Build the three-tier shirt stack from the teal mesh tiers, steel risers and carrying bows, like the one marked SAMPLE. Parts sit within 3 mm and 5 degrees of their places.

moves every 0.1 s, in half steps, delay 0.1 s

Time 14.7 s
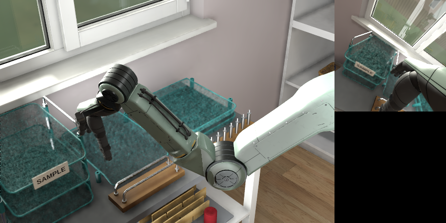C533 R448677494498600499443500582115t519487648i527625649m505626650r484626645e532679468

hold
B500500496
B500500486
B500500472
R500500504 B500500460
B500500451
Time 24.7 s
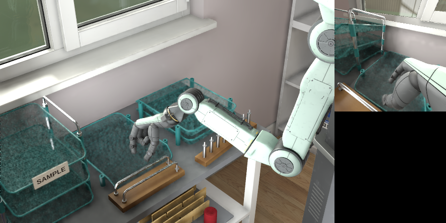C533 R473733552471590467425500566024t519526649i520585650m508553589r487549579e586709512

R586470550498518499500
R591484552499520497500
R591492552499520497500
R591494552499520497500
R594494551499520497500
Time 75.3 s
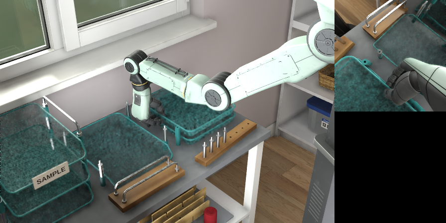C533 R488737605551574544452567443002t520542648i527564649m505563649r484560645e538675550

R500458500e498460499
R501452498e498458499
R501458498503500497500e498458499
R500472500e496466499
hold
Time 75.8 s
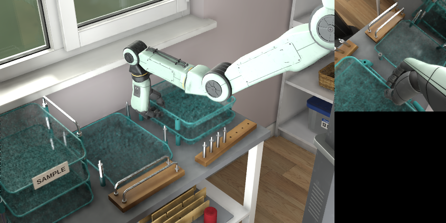C533 R488727605551574544453567443003t520542648i527565649m505563649r484560645e538665550

hold
hold
hold
R501492498501504498500
R501486498501508498500t500514496m501493497
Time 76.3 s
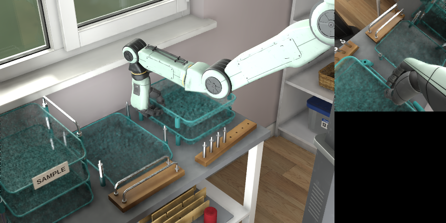C533 R488726606552573544453567443003t520542648i527565649m505563649r484560645e538663550

R501480498503514499500
R501476496503520499500
R501470498500526500500
R500464500500530500500
R497464503500534500500
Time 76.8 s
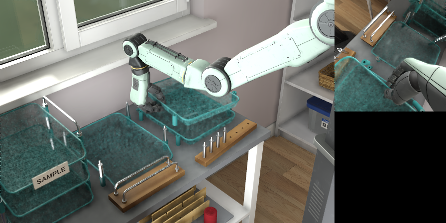C533 R488721605557574535444567451003t520542648i527564649m506564650r484560645e538662551

R494468504498536499500
R493470506500536500500
R493472508501536498500
R491474512501536498500
R491476514500536500500i500491497m500492496r500499500
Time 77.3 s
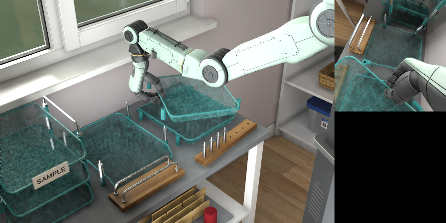C533 R487712605565575513430565472003t520542648i527564649m506564650r484560645e536656556

R491480514500536500500
R490482515500536500500
R489484517500536500500t500515495r501498499
R490488515501536498500
R490488515501536498500
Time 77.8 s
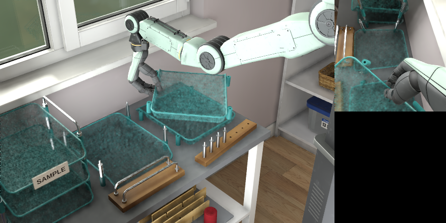C533 R484707608564576489423564498003t520542648i527564650m505563649r484559645e535649562

R489490517500536500500
R491492518502536501500
R492492516501536498500
R494494515501536498500
R496494516500536500500
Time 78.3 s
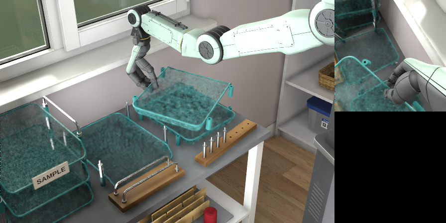C533 R481706612556577468427564526003t520542648i527565650m505563649r484559645e534642567

R499496513498536499500
R499496513499536497500r499500500
R500498511499536497500
R501498509498536499500
R503500508498536499500
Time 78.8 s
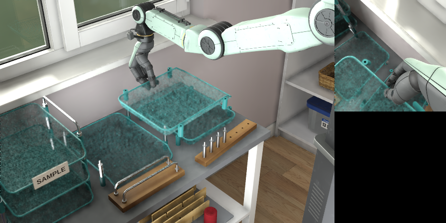C533 R479705615541577451441564549002t520542648i527564650m505563649r484559645e536641570

R503500508497536497500
R505502504497536497500
R506502502496536499500
R506504500496536499500
R506504500496536499500
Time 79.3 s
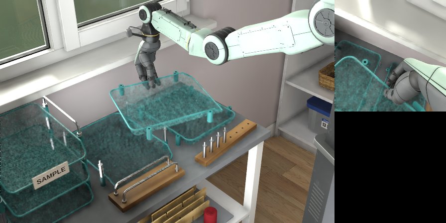C533 R479706617521576439462564566002t520542648i527564650m505563649r483559645e540647570

R507504498494536498500
R506506496494536498500t499514495m501492495r501499500
R505508493494534498500
R504510489494534498500
R503508486496536500500
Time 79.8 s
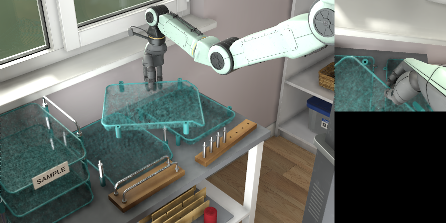C533 R480708616499574433487566574002t520542648i527564650m505563649r484559645e544654567

R501508485496536500500
R502510484494534500500
R502510479494534500500
R500510477494534500500
R499510474493534502500
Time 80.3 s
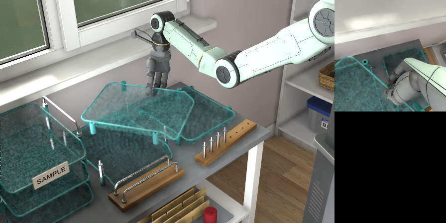C533 R479711611476573436513568572002t520542648i527564650m505563649r484559645e549663561

R497510473495534502500
R494508470496532500500
R491508467495530502500
R489508466497530503500
R486508469497526501500
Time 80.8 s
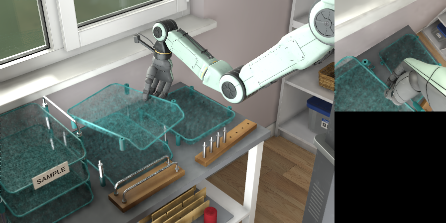C533 R477714604456571445535570563002t520542648i527564650m505563649r484559645e552672553

R481508471497520501500
R484508479497514503500
R492510486497508503500
R496504494497504503500
R499500497
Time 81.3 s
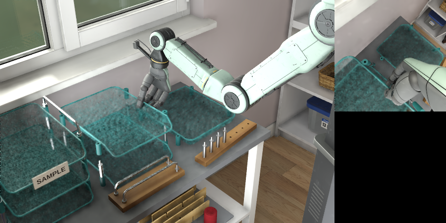C533 R472717597447571453545570555002t520542648i527564650m505562648r484559645e553676547

R500498500499500504500
Rt500514496r500498499
hold
hold
R503500499499500502500
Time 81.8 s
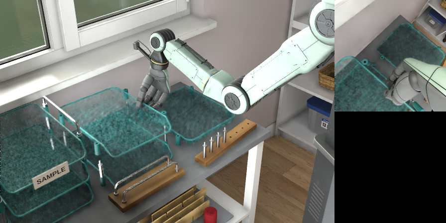C533 R472717597446570454545571554002t520542648i527564650m505562648r484558645e553676547

R503504499502500501500
R503508497
R503510499501500503500
R500510500
R500508500
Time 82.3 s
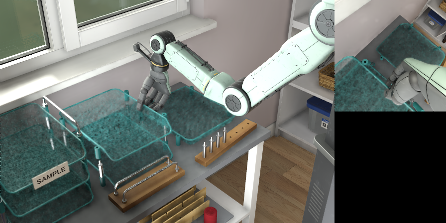C533 R472719597446571455545569556003t520542648i527564650m505562648r484558645e554678546

R503506499
R503506499
R500504500
R500502500
hold
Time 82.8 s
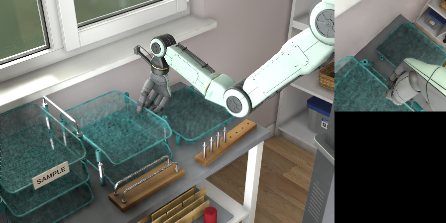C533 R472721597446571455545569556003t520542648i527564650m505562648r484558645e554678545

hold
hold
hold
R501498503497498503500
R501500503
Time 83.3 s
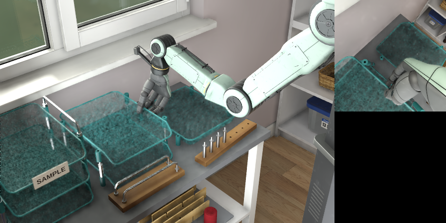C533 R472722597446571455545570556003t520542648i527564650m505562648r484558645e555678545

hold
R500502500
R501504498500500500500
R501506498
R500506500500500500500
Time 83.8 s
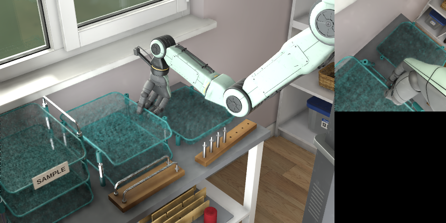C533 R472723597447571455545569556003t520542648i527564650m505562648r484558645e554678545

R500506500502500501500
R500504500503500499500
R501502498
R500500500
hold
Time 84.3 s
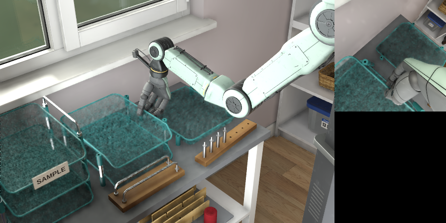C533 R472724597448573456546567558002t520542648i527564649m505562648r484558645e554678545

hold
R500502500500500500500t500507498i500496499m500497499r500499500
Rt500501500i500499500m500499500r500501500
Rt500499500i500501500m500501500
Rm500502500
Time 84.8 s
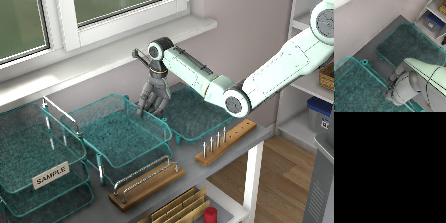C533 R472724597448574457546567558004t520540649i527564650m505562648r484558645e554678544

Rt500500499i500502500m500502500r500502500
Ri500502500m500502500
Rt500496500i500506500m500505500r500505500
Rt500491500i500511500m500512501r500512501
Rt499490500i500512500m500514501r500511500
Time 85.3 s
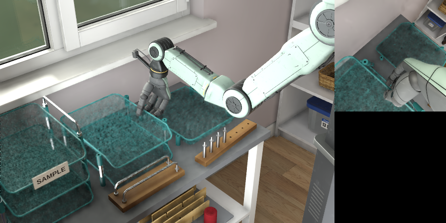C533 R472725597448573456546567558012t520537648i527569650m505567648r484563644e554678545

Rt499495500m500510501r500514500
Rt500500501r500510500
Rt500503500r500507501
R500490500t500503500
R500476500
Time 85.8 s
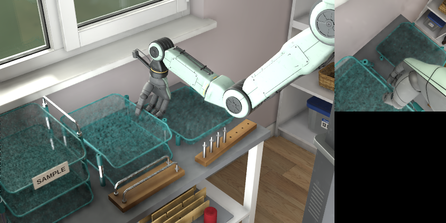C533 R472725597448573456546567558029t519532649i527579650m505579649r484580645e554678545

R503458499
R507440498
R512440496
R519458496
R517478496
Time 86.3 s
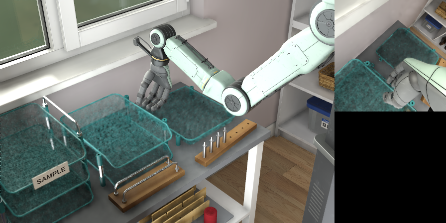C533 R474711596448573457546567558028t519533649i527579650m505579649r484580646e553677546

hold
R502498501
hold
hold
Rt500499500i500503501
Rt500489502i499514503m500492495r500494497
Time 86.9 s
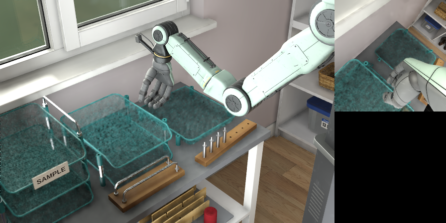C533 R476710596448573456546567558028t519533649i527579650m505579649r484580646e554677546

Rt500473503i496529503m501475472r501478482
Rt500466500i494533499m502474453r502467457
Rt500467497i494529495m501486453r502478447
Ri497517496m500497475r501492461
Ri498508498m501501488r500502481
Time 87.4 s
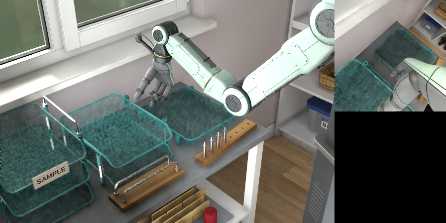C533 R476710596448573456546567558068t519497650i521617651m507552602r486547601e554677546

Rr500501491
hold
R506502502501498498500t500507501i500497501
R513504505504496495500t500511501i500494502
R528516511506490490500t500512500i500491501
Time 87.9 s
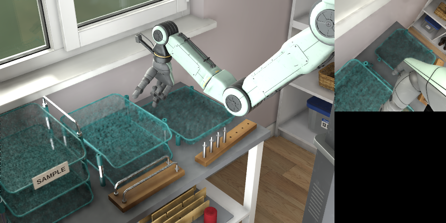C533 R476710596449574456546567558080t519490648i520624649m508553590r486548580e554677546

R549536519510484485500t500511500i500490501
R563550526513478482500t500510500i500490500
R569556526517476479500t500510500i500490500
R571556523517476477500t500511500i500490500
R568552519517474477500t500511500i500490500
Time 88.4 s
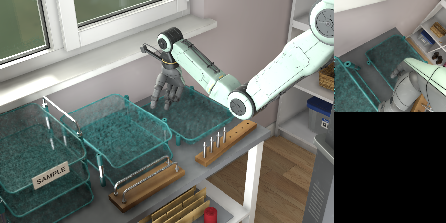C533 R491721602468585457544553572053t519508649i520608650m508553590r486548580e558681544

R562542511517474479500t500510500i500490500
R556530500517474479500t500509500i500490500
R549514489515472478500t500509500i500490500
R543502478512472479500t500498500i500499500
R534488466512472479500t500503499i500494499m500500499r500500499
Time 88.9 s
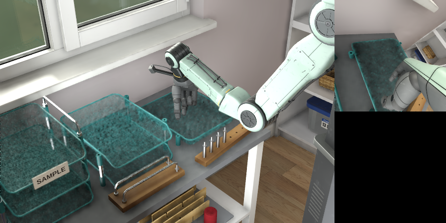C533 R509731604497594466532533589029t519524649i520592650m508552590r486548580e565687536

R528474455512470479500t500499500i500497500r501500500
R528466449512470481500t500503500i500495500
R531466448512472481500i500497500
R536472450514472480500t501510499i501490498m500500498r500501498
R543478454514472480500t500501500i500499500m500500501r499500500
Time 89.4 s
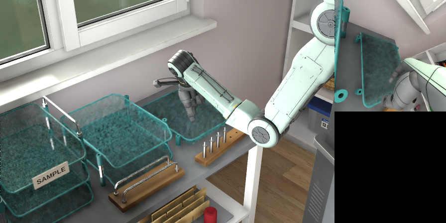C533 R519724592522596481510517598025t519525649i520586650m508552589r487548579e572693524

R554486461515474482500t500503500i500496500m500500501
R565494465519474484500t500497501i499503501
R572502470523476485500
R573508472522478487500t500498500
R562514479519482490500
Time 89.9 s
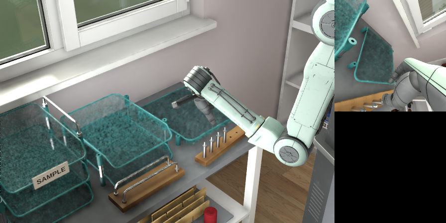C533 R536720583539592507486499599021t520528649i520584650m508552589r486548579e590698509

R538518489511488494500
R519516495506494496500
R507510498
hold
R500502500
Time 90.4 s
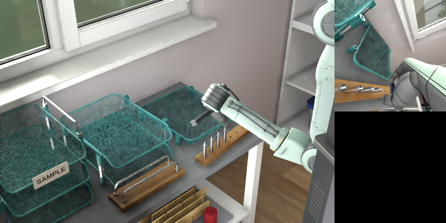C533 R546724580543588520476490596022t520527649i520584650m508552589r486548579e605698501

hold
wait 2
R501512498t500504500i501495500
R503526499t500505500i501494500
R503540499t500505500i501494500
R500548500t500504500i500494500
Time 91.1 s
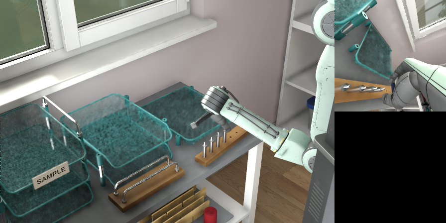C533 R546727580543588520476490597018t520530649i521581650m508552589r486548579e606698500

R500544500t500504500i500494500
R500530500t499504500i500494500
R500514500t500504500i501494500
R500504500t500504500i501494500
Rt500504500i501494500
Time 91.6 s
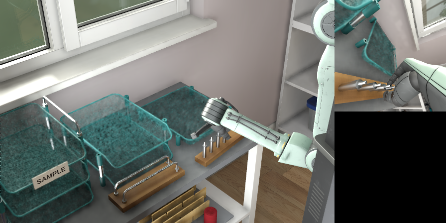C533 R546736580544588520476490597008t519536649i521573651m508552589r486548579e607698499

Rt500504500i501494500
Rt500502500i500497499
Rt501505498i501493497m500500499r500500499
Rt501509497i501490496m500500496r500500496
Rt501511497i502490496
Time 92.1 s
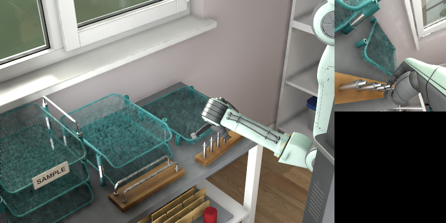C533 R546736580543588520476490597003t519538649i522567651m508552589r486548579e607698499

Rt501509498i501492498m500500496r500500496
Rt501505499i501496499m500500496r500500497
Rt501504499m500500496r500501497
Rm500500497
Rr500501498
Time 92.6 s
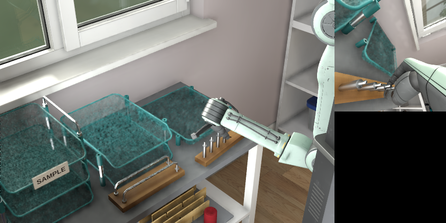C533 R546736580543588520476490597002t520539649i522567651m508552582r486548573e607698499

Rr500501499
hold
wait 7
R500484500
R496466500500498500500
R475454510500490500500
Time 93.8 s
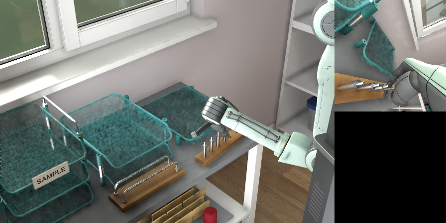C533 R546734580543588520476490597002t520538649i522567651m508552581r486550571e607698499

R450450519500482500500
R428454530500474500500t501506498
R414464536500468500500t501507498i500494498m500501499r500501499
R409470536500466500500t501506499i500495498
R409470536500466500500t501506499i501494498m500500498
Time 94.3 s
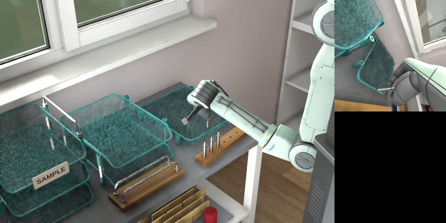C533 R531723586539588528458490590002t520539648i522567651m508553580r486550571e597699505

R409470536502466501500t501507498i501493497m500500498r500500498
R408470538501466503500t501509497i501492497m500500497
R408472538499464502500t501510497i501491497r500501498
R410472539499464502500m500501498
R410470539501464503500
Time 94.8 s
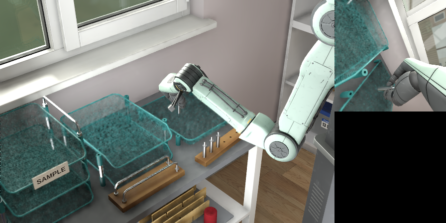C533 R502714598527588540429491569002t520539648i522567650m508553577r486551568e581696515

R408470538501466503500i502490497r500500499
R409470536499466502500
R409472536499464502500
R410472539499464502500
R412472539499466502500
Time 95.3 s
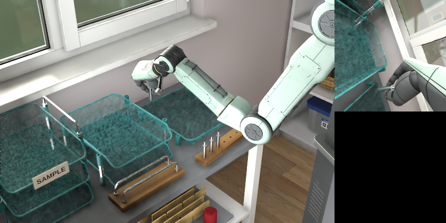C533 R477706609513588546410491542002t520539648i522567650m508554576r486552567e565690527

R415476538499466502500
R423484535499468504500
R446498522499478504500
R472510511501488503500
R488512504
